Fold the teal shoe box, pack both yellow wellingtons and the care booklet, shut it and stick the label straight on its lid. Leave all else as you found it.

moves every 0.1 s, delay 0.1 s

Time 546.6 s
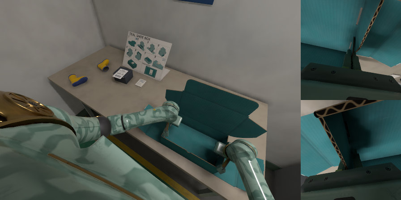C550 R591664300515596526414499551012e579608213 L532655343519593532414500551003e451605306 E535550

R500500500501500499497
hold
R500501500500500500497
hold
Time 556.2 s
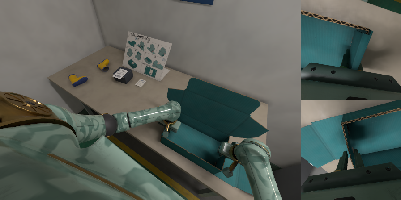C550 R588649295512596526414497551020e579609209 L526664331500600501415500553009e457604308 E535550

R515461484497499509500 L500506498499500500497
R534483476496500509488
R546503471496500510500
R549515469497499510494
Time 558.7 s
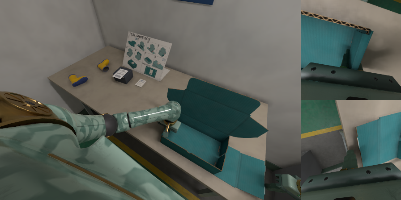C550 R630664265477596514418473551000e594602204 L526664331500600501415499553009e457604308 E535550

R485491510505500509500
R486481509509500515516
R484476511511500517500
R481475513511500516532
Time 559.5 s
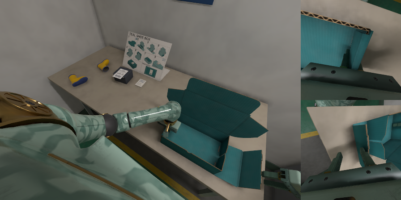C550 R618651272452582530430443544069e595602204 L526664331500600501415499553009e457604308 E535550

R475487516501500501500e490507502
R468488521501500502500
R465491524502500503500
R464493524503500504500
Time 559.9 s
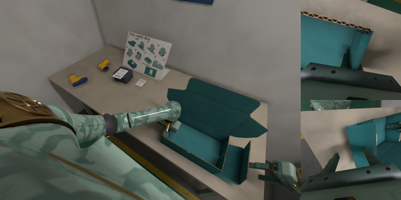C550 R609645278451581531431442543075e591604204 L526664331500600501415499553009e457604308 E535550

R466496522503500505500e484508510
R469499520502500504497e483507511
R472501519500500501500e485506510
R474502518498500498493e487505510
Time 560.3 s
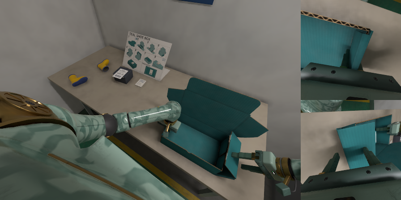C550 R594643287446577534435436541072e585607208 L526664331500600501415499553009e457604308 E535550

R477506516494500491500e487504512
R480511513490500484487
R487515508483499474500
R497519502479499467489
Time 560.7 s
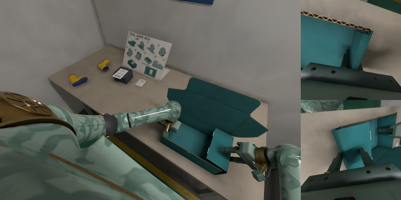C550 R584645294456586528428448546052e580608213 L526664331500600501415499553009e457604308 E535550

R504520498481500470500
R506521497486500478490
R507520496492500487500
R506518496497500495478
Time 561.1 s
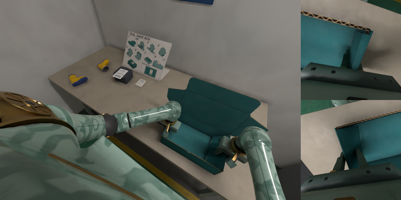C550 R584653294496600503415495553032e578607221 L526664331500600501415499553009e457604308 E535550

R507514496
R505513496499500501491
R504510497499500500494
R503508498499501500495
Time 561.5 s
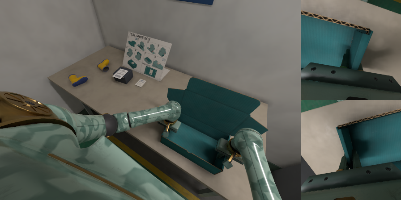C550 R586657293500600500415500553010e578607221 L526664331500600501415500553009e457604308 E535550

R502507498499501500495
hold
hold
hold
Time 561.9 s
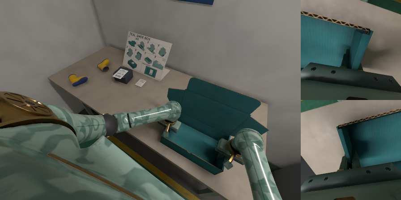C550 R587657293500600500415500553008e579607221 L526664331500600501415500553009e457604308 E535550

R504511497498500498510
R506515496496500495520
R506515497496500494500
R505509497496500494500
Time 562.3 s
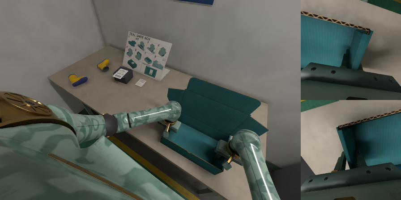C550 R587660292503600498415504553029e578607221 L526664331500600501415500553009e457604308 E535550

R506511496496501493500
R506513496496501494500
R505514496497500496500
R505515496
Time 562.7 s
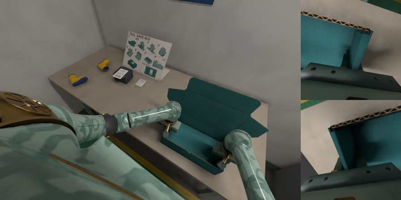C550 R589664291512599493416514553030e578606223 L526664331500600501415500553009e457604308 E535550

R505515496498500498500
hold
hold
R505514496
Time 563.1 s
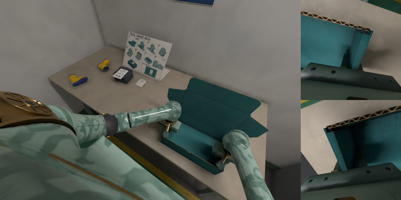C550 R589665291513599493416515552029e578606224 L526664331500600501415500553009e458604308 E535550

R505515496
R505515496
hold
R505515496
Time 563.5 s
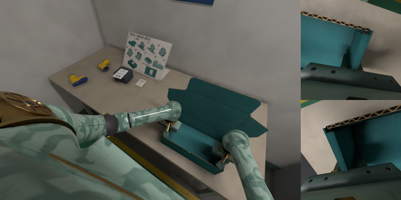C550 R589665292513599493416515552029e578606224 L527664331500600501415500553009e458604308 E535550

hold
hold
R501507498498501499500 L500501499
R498499500498501499511 L500497499499500500531
R497497501 L500496499
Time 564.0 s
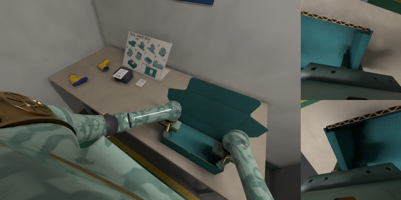C550 R589665291513599493416515552029e578606223 L526664331500600501415500553009e457604308 E535550

hold
hold
R500498499 L500497499
R500488500500496501500 L500485499
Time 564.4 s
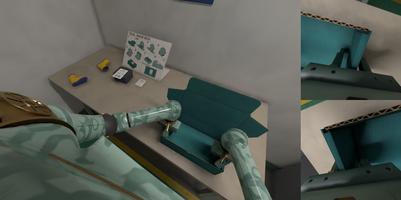C550 R588664291514599491417517553040e576607224 L526663331500600500415500553040e456604307 E535550

R499475500501492503521 L500470500500500500507
R499460499501489504500 L500453500
R499452498501486504539 L500445500500502501511
R498451497501486504500 L500455501500515501500
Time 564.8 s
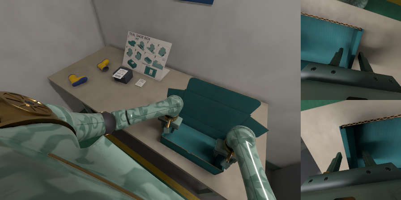C550 R587654291512599494411513544061e576607222 L526651330501600500415501553047e455603310 E535550

R497453495501486504519e502497504 L500470501499529500511
R497454495501486504500e542483498 L499479501499537500500
R497454492501486504500e572466494 L499481500500540500500
R497454487500486505500e575455494 L501481500500543500511
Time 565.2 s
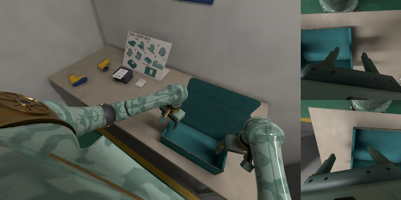C550 R587633290507600499403507524100e582605223 L526636331501600500439500579069e456598316 E535550

R494451484500486505500e566448495 L500481500500545501500e500485518
R493453484500488505500e554447497 L499480501499548500511e498479522
R494464487499493504500e536457498 L499480501499548500500e499480519
R496476490e522469500 L500479500499549500509e500482516
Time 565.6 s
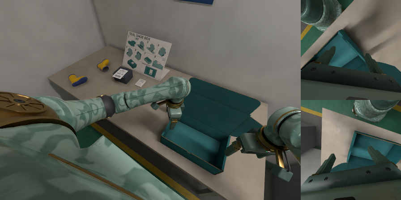C550 R584613284502600501400502505100e609584221 L525627331500600500502500600091e455592323 E535550

R498489495 L500480500499548500500e500481517
L499480501500548500500e500481515
L499479501500548500500e500481514
L500478500499548499500e501481513
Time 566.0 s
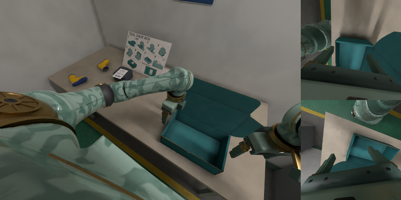C550 R583607281500600500400500502100e615576221 L525619331500600500568500573100e455584330 E535550

L500479500499549500500e501481512
L500480501499544500500e501480512
L500482501500532500500e501484509
L499487500500519500500
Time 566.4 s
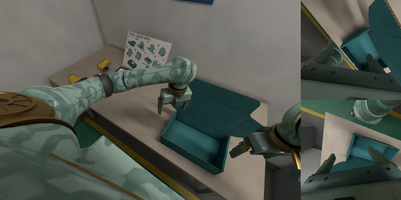C550 R583607281500600500400500502100e615576221 L526610331500600500599500512100e456575335 E535550

L499493500
L500498500
hold
hold
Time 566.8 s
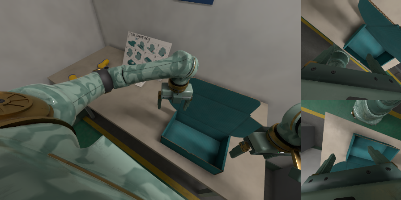C550 R583607281500600500400500502100e615576220 L525606331500600500600500495100e456573337 E535550

hold
hold
R499499499
hold
R500499499
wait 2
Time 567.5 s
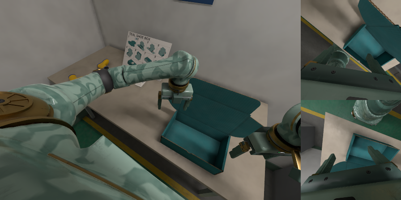C550 R583607281500600500400500502100e615576220 L525606331500600500600500496100e456573337 E535550

hold
B500503500
B500509500
B500518500
B500526500
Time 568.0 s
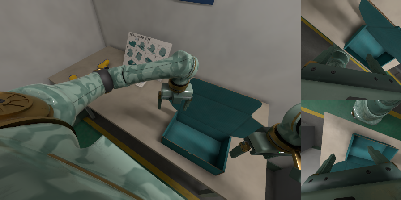C550 R583607281500600500400500502100e615576220 L525606332500600501600500496100e456573337 E535550

B500533500
B500539500
B500544500
B500550500
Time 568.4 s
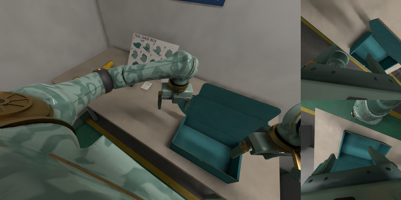C550 R583607281500600500400500502100e616576219 L525606332500600500600500496100e458573336 E535550

B500553500
B500556500
B500557500
B500558500
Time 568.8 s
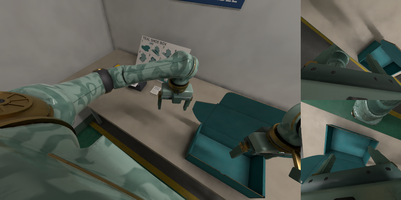C550 R583607281500600500400500502100e617576219 L525606332500600500600500496100e459573335 E535550

B500557501
B500555501
B500552500
B500547500
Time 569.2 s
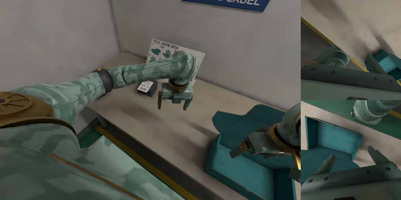C550 R583607281500600500400500502100e617576219 L526606331500600500600500496100e459573335 E535550

B500542500
B500537500
B500530500
B500523500
